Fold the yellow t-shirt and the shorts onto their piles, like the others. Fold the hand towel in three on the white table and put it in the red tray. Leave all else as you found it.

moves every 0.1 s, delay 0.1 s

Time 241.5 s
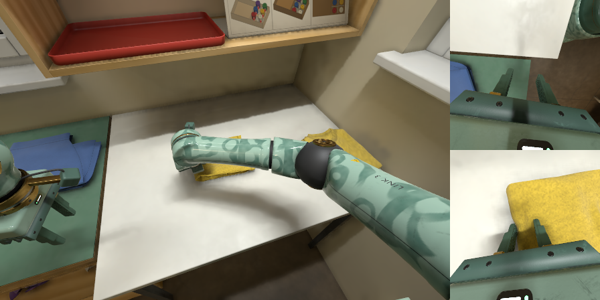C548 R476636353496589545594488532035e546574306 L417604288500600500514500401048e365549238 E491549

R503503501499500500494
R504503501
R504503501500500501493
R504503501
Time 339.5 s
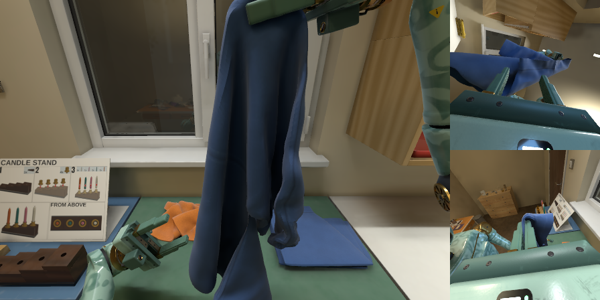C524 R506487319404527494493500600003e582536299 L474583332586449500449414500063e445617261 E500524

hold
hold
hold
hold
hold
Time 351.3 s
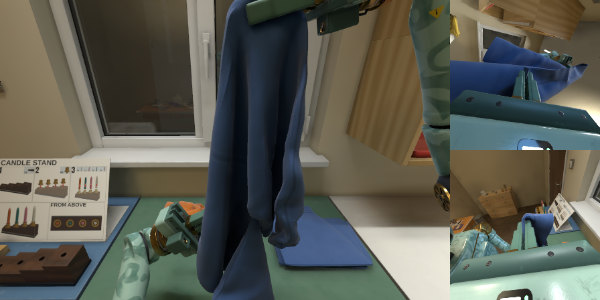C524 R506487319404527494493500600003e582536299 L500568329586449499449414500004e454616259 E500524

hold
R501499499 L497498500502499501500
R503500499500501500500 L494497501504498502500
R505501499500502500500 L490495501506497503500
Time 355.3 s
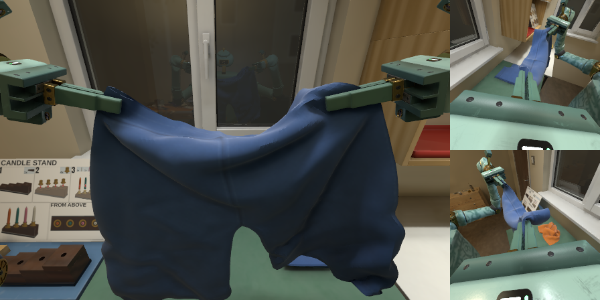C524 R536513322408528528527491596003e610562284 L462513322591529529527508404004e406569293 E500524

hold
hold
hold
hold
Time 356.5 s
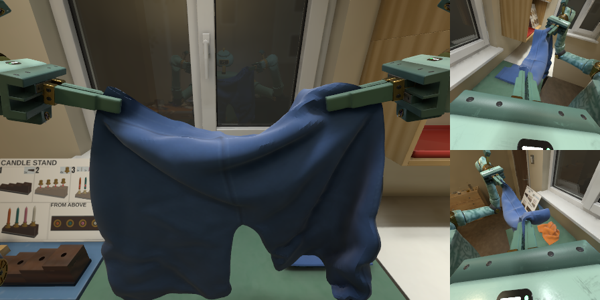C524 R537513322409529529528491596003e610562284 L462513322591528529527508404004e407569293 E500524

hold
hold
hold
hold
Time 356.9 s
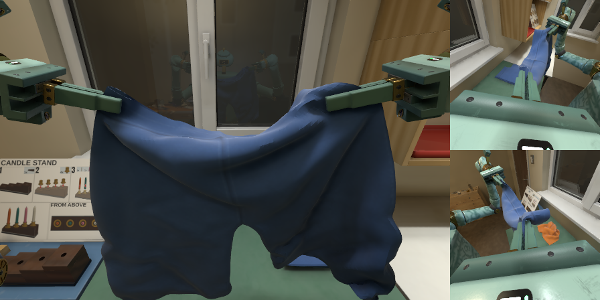C524 R537513322409529529528491596003e610562284 L462513322591528529527508404004e407569293 E500524

hold
hold
hold
hold
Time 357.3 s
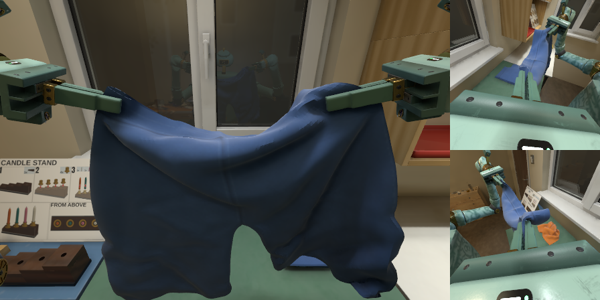C524 R537513322409529529528491596003e610562284 L462513322591528529527508404004e407569293 E500524

hold
hold
hold
hold
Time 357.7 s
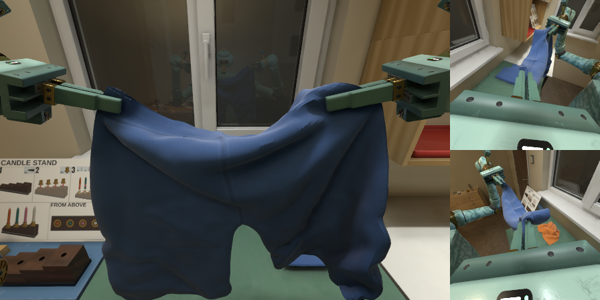C524 R537513322409529529528491596003e610562284 L462513322591528529527508404004e407569293 E500524

R502499499 L498499499
R503499499 L497499499
R504499499 L496499499
R504499499 L496500499
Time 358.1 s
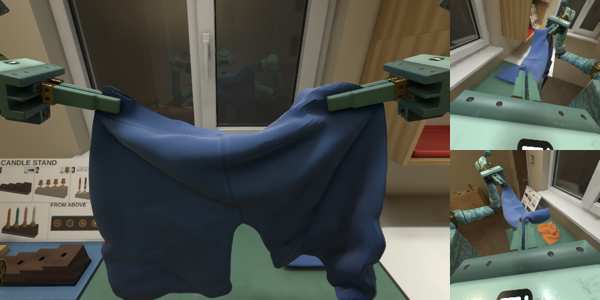C524 R537513322409529529528491596003e610562284 L462513322591528529528508404004e406569293 E500524

R504499499 L496500499
R504500499 L496499499
R504500499500500500500 L496499499
R504499499 L496499499
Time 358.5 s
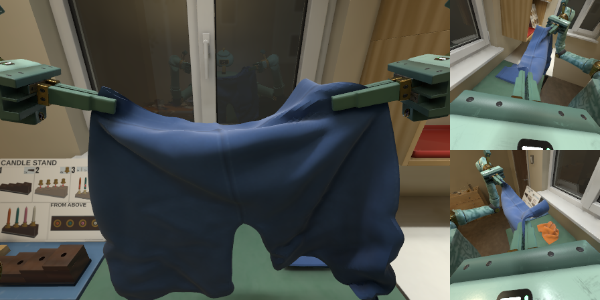C524 R539513322409529529527491596003e612562283 L460513322592528529527508404004e405569292 E500524

R504499499 L496499499e501500501
R504499499 L496499499
R504499499 L496499499
R504499499 L496499499
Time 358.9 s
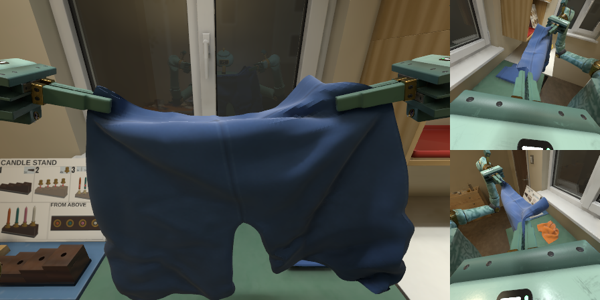C524 R540513322409529529528491596003e612562282 L459513322592528529528508404004e405569292 E500524

R504499499 L496499499
R505499499500500501500 L496499499
R505499499 L495499499
R504500499 L495499499501500500500
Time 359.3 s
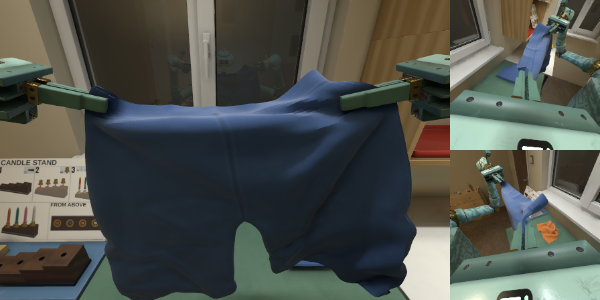C524 R542513322408528529527492596003e613562281 L457513322592528529527508404004e404569291 E500524

R504500499 L495500499
R500499499 L500499499500500500500
L502499499
hold
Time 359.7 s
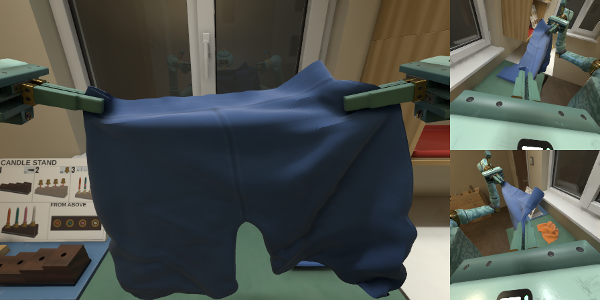C524 R543513322408528529527492596003e613562281 L456513322592528529527508404004e403569291 E500524

hold
hold
hold
hold
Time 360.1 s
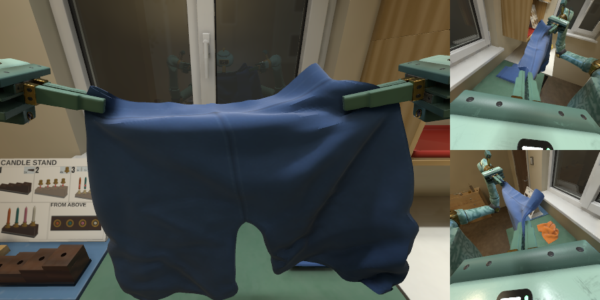C524 R542513322408528529527492596003e613562281 L457513322592528529527508404004e403569291 E500524

E500512
E500531
E500547
E500544
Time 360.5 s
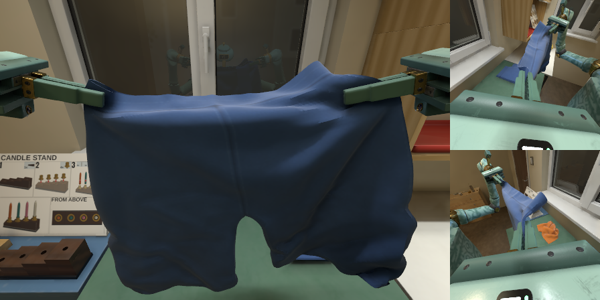C528 R543511322408528529528492596003e613561281 L457512322592528528527508404004e403567292 E500528

hold
hold
hold
hold
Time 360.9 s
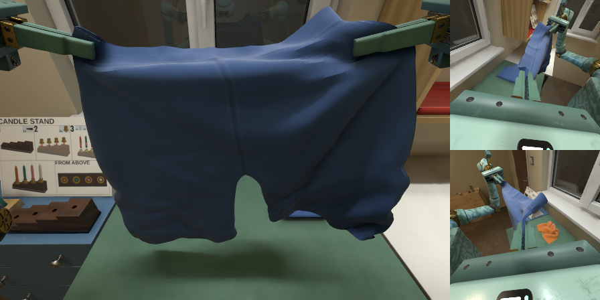C535 R543509323408528529528492596003e613558282 L457509323592528528527508404004e404565293 E500535

hold
hold
hold
hold
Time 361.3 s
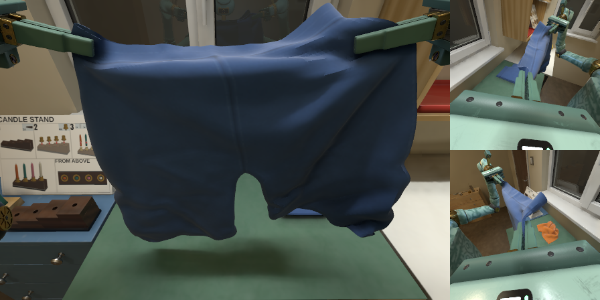C535 R543508323408528529528492596003e613558282 L457509323592528528527508404004e404565293 E500535

hold
hold
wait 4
B499498500
B498494500
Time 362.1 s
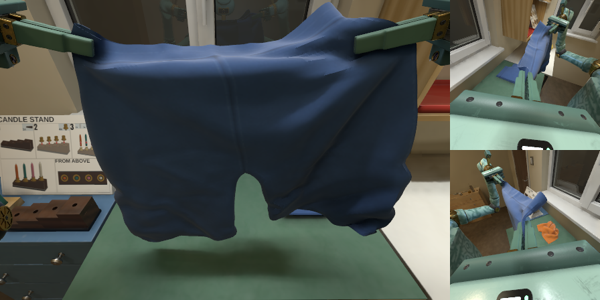C535 R543508323408528529528492596003e613558282 L457509323592528528527508404004e404565293 E500535

B497491500
B497488500
B495484500
B494481500
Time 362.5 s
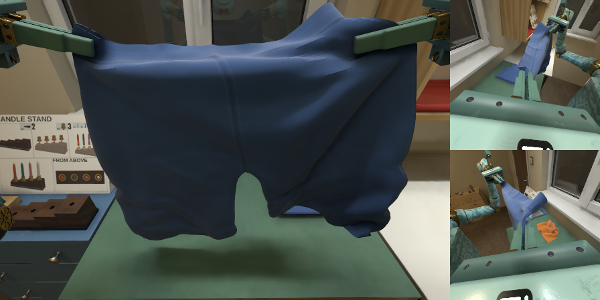C535 R543508323408528529528492596003e613558282 L457509323592528528527508404004e404565293 E500535

B493478500
B492474500
R501500499 B491471500
B490468500
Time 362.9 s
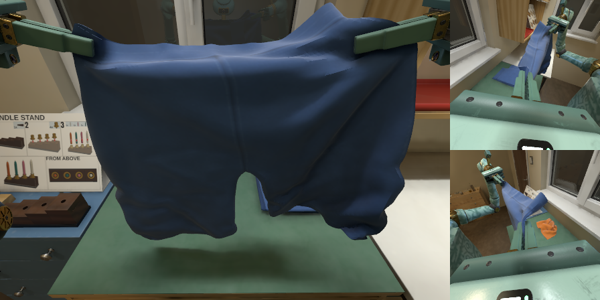C535 R543508323408528529528492596003e614558282 L457509323592528528527508404004e404564293 E500535

B489465500
B489462500
B488460500
B487458500
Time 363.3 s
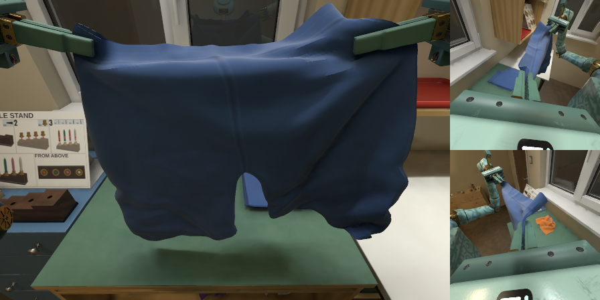C535 R543509323408528529528492596003e615558281 L457509323592528528527508404004e406565292 E500535

B486455500
B486453500
B485452500
B484450500
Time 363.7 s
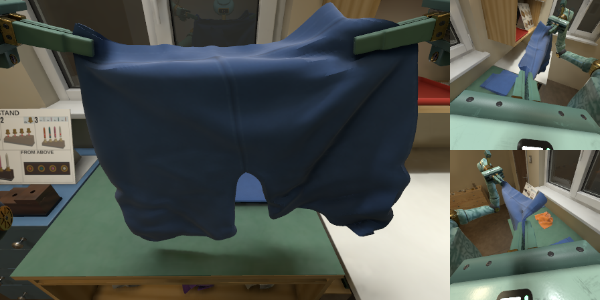C535 R543509323408528529528492596003e613558282 L457509323592528528527508404004e404565293 E500535

B484447500
B484446500
B483445500
B483445500
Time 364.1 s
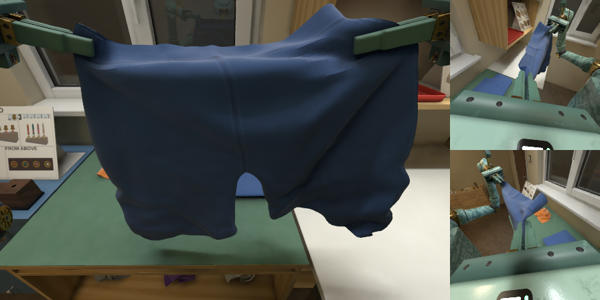C535 R543509323408528529528492596003e613558282 L457509323592528528527508404004e404565293 E500535

B483445500
B482443500
B483443500
B483443500
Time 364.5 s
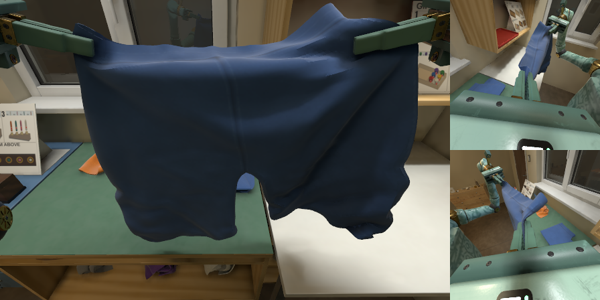C535 R543509323408528529528492596003e616558281 L457509323592528528527508404004e407565292 E500535

B483444500
B482444500
B482444500
B483445500
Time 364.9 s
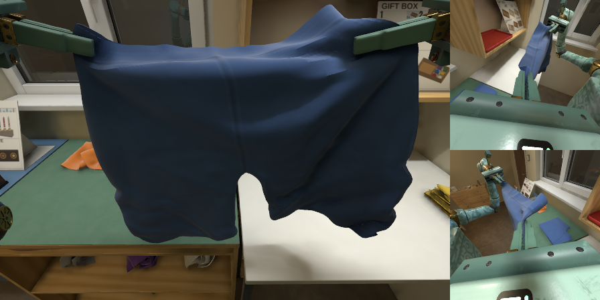C535 R543509323408528529528492596003e616558281 L457509323592528528527508404004e407564292 E500535

B484447500
B484447500
B484449500
B485451500
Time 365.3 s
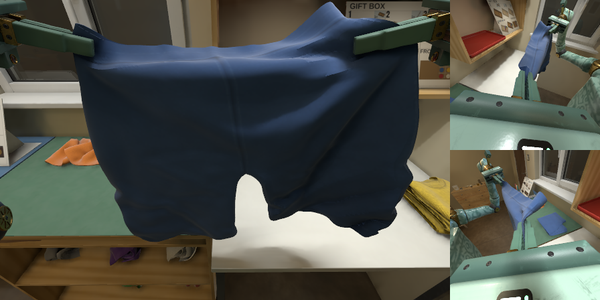C535 R543509323408528529528492596003e613558282 L457509323592528528527508404004e404565293 E500535

B485452500
B486454500
B487456500
B487459500
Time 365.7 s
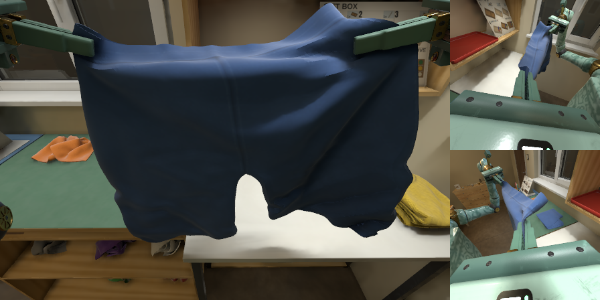C535 R543509323408528529528492596003e615558281 L457509323592528528527508404004e406565292 E500535

B488461500
B489464500
B490467500
B491470500
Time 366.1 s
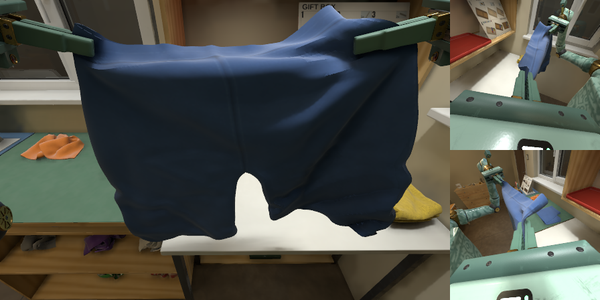C535 R543509323408528529528492596003e613558282 L457509323592528528527508404004e403565293 E500535

B492473500
B492476500
B493479500
B494482500
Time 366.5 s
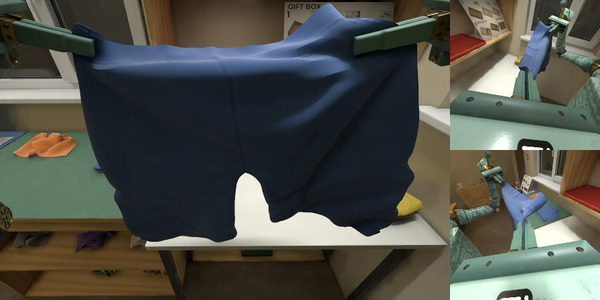C535 R543509323408528529528492596003e613558282 L457509323592528528527508404004e403565293 E500535

B496486500
B497489500
B498493500
hold
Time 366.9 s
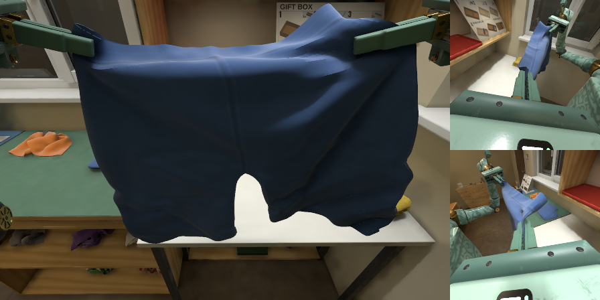C535 R543509323408528529528492596003e613558282 L457509323592528528527508404004e404565293 E500535

hold
hold
hold
hold
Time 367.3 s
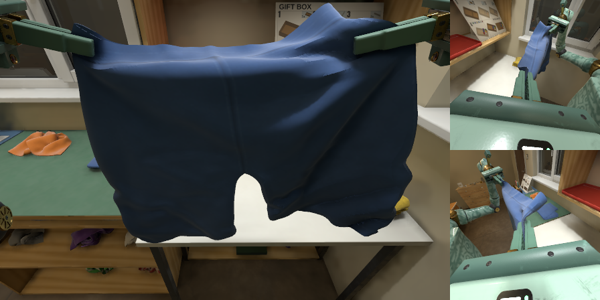C535 R543509323408528529528492596003e613558282 L457509323592528528527508404004e404564293 E500535

R501499499
hold
hold
hold
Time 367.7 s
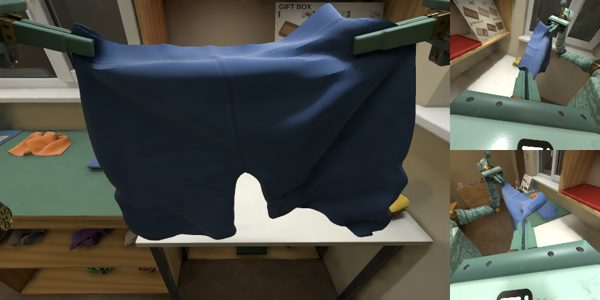C535 R543509323408528529528492596003e613558282 L457509323592528528527508404004e404565293 E500535

R500500499 L500500499
R500504499 L500502499
R500510499499501499500 L500506499499499500500
R499517499498501499500 L499510499498499500500
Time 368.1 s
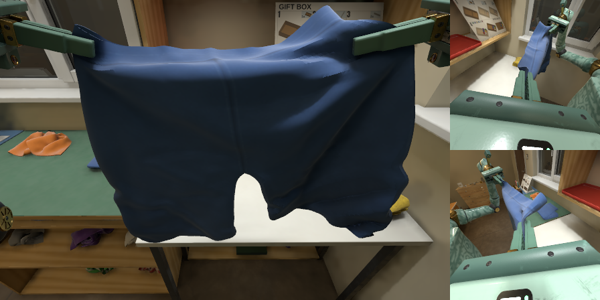C535 R542510323408528529528492596003e614559281 L457510323592528528527508404004e404566292 E500535

R499522499498501499500 L499514498498499501500
R499528499498502500500 L499518498498498501500
R499532499497503499500 L499521499497498501500e500517493
R498534498496502499500 L499523499497498501500e501519492
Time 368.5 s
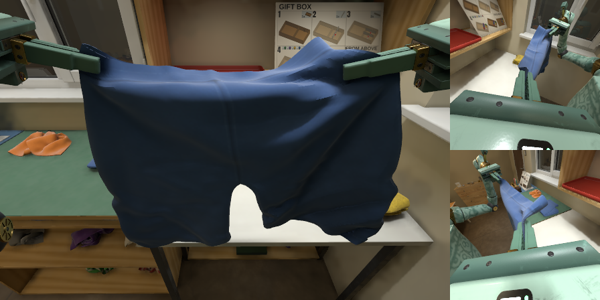C535 R542519323409529530530494595003e615565278 L457515323591529529529506405004e403570290 E500535

R498533499497502499500e499524487 L500524499497498501500e501519491
R498533499497502499500e498524487 L500525499497498501500e501519490
R499533499496502499500e499522485 L499525499497498501500e501519489
R499534499496502498500e500521484 L499526500496498501500e500519488
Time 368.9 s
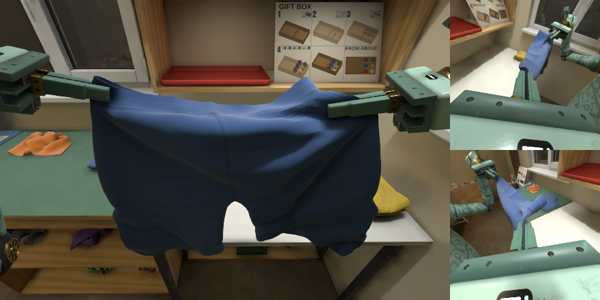C535 R541533323410531532533499594003e614576272 L457526323590531531532502405004e404578286 E500535

R500534499495503498500e500519483 L499526500495497501500e500518487
R500534499493504498500e500518483 L500527500493496501500e500517487
R500534499492505498500e501516482 L500528501492495502500e499516487
R500534499492506498500 L499530502492495502500e500516487
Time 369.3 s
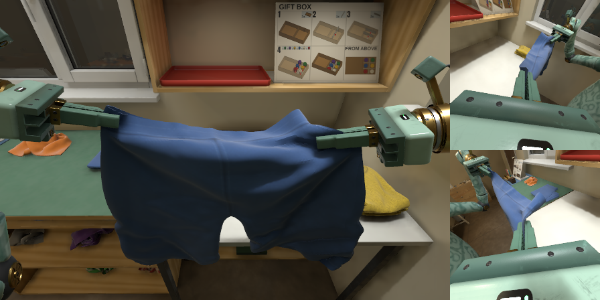C535 R541548323412535533537505593003e614584265 L457537324588534532536495407004e404587281 E500535

R500534499492506498500 L499530503492494502500e501516486
R500534499491506498500 L499531503491494502500e502516486
R501533499491506499500 L500530503491495502500
R501530499492505499500 L500529503492495501500
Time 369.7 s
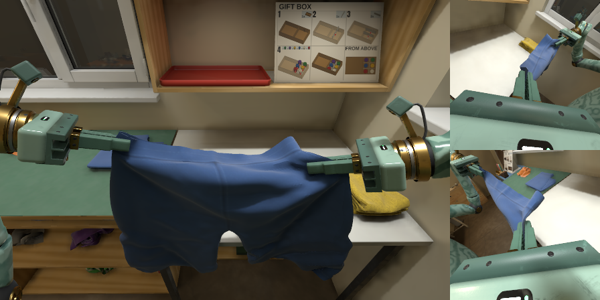C535 R540563323416541536545516588003e614590258 L457551325584541535544484412004e405594275 E500535

R501526499494504498500 L500525503494496501500
R501520499495503498500 L499519502496497501500
R501514499496503499500 L499513502497497501500e504506495
R501507499 L499507501498498501500e504503498
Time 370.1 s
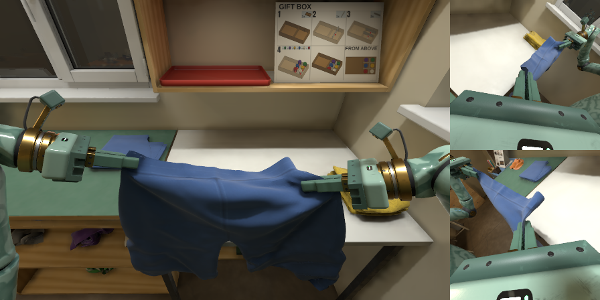C535 R541575323419546537551524582003e613594252 L457562327582545536550476417004e407600269 E500535

hold
L500499499
hold
E500501
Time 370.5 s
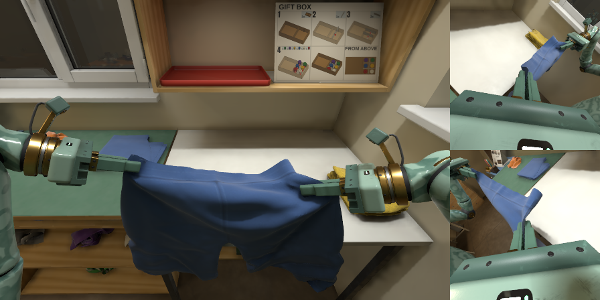C535 R541577323420547537552525582003e613594252 L457564327581546536551476417004e407600269 E500535

E500512
E500530
E500543
E500540
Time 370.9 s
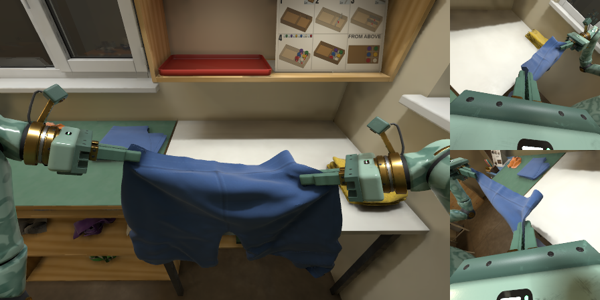C540 R541575324420547537552525582003e613592253 L457562328581546536551476417004e407598270 E500541

hold
hold
hold
hold
